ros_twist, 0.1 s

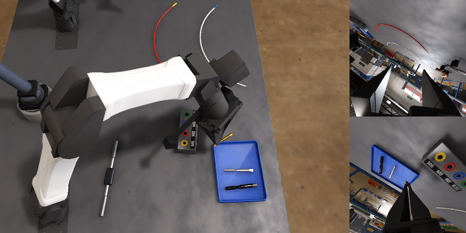R 471 -181 71, 39 -14 -91, -57 74 -36, 4. L 303 351 124, 70 -45 -55, 29 89 -36, 75. Camera 341 -490 828, 4 45 -89, 100 -9 0

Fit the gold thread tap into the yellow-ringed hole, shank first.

right_twist: {linear: {x: -0.028, y: 0.031, z: 0.059}, angular: {x: -0.36, y: -0.04, z: 0.61}}
right_gripper: {position: 0.000}
left_twist: {linear: {x: 0.000, y: 0.000, z: 0.000}, angular: {x: 0.00, y: 0.00, z: 0.00}}
left_gripper: {position: 0.075}
